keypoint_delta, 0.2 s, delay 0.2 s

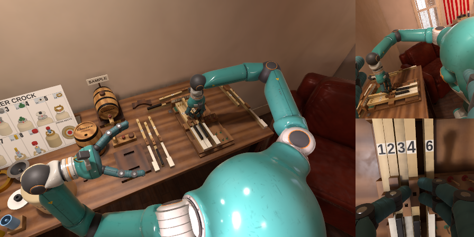R 87 800 726, 1 99 11, 92 -5 40, 8, tips 0 -13 145, 12 12 147, -12 12 146. L -134 500 322, 90 7 42, 38 35 -86, 126, tips 0 75 145, 12 -74 147, -12 -74 147. Base. Camera 893, 0 75 66, 100 0 0

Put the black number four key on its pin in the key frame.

R501502497505500508490500501t500511495i500491497m500491496 L500500500
